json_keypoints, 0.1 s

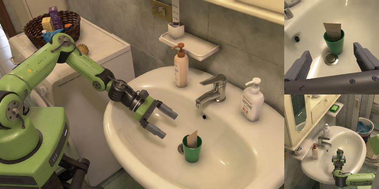R 484 183 806, 82 -34 -46, -38 -93 0, 94. Camera 545 -532 1561, -15 75 -64, 99 11 -10
{"arm": {"points": [385.3, 223.1, 860.9, 505.5, 235.4, 805.6, 462.3, 129.9, 805.9]}}

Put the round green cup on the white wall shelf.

{"arm": {"points": [396.8, 220.0, 847.9, 517.4, 225.2, 792.4, 468.1, 122.4, 792.7]}}
